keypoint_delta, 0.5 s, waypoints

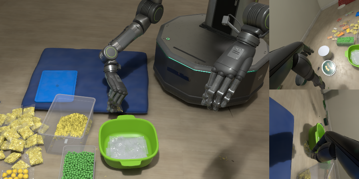R -59 1064 1203, -34 83 -45, 76 -4 -65, 0, tips 14 47 149, 19 64 150, 8 53 75, -12 52 67, -26 50 61. L 286 654 832, 0 100 0, 67 0 74, 114, tips 18 13 147, 25 -124 148, 5 -125 149, -15 -125 145, -33 -123 122. Camera 1151, 3 62 78, 100 -4 0

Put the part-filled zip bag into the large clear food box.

R502492502497500504504500498t504512497i501489497m500500501r500500500l501499500 L500500500t500500500i500500500m500500500r500500500
